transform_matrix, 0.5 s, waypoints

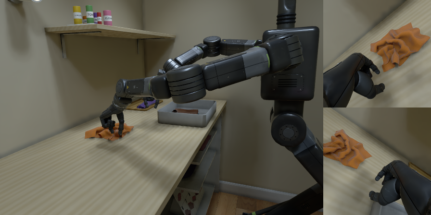R 591 -19 912, 0 10 -99, 100 -3 0, 18, tips 15 24 125, 15 70 125, 6 43 74, -10 40 66, -21 39 59. L 632 254 859, -2 -9 -100, -99 11 1, 16, tips 15 -24 124, 16 -67 127, 6 -44 74, -10 -40 65, -22 -40 57. Base. Camera 77 1053 1191, 38 -89 -24, -92 -39 -2
right matrix: 0.028 1.000 0.004 0.591 0.994 -0.028 0.102 -0.019 0.102 0.001 -0.995 0.912; gripper: 0.018; thumb: 0.015 0.024 0.125; index: 0.015 0.070 0.125; middle: 0.006 0.043 0.074; ring: -0.010 0.040 0.066; little: -0.021 0.039 0.059
left matrix: -0.112 -0.993 -0.022 0.632 -0.989 0.113 -0.092 0.254 0.094 0.012 -0.995 0.859; gripper: 0.016; thumb: 0.015 -0.024 0.124; index: 0.016 -0.067 0.127; middle: 0.006 -0.044 0.074; ring: -0.010 -0.040 0.065; little: -0.022 -0.040 0.057
base: 0.000 0.000 0.000

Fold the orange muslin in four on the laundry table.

right thumb: 0.015 0.023 0.125; index: 0.015 0.069 0.125; little: -0.021 0.040 0.059
left matrix: -0.257 -0.966 -0.028 0.675 -0.962 0.259 -0.082 0.227 0.087 0.006 -0.996 0.847; gripper: 0.019; thumb: 0.015 -0.022 0.124; index: 0.015 -0.071 0.126; ring: -0.010 -0.040 0.066; little: -0.021 -0.040 0.059
base: 0.000 0.001 0.000
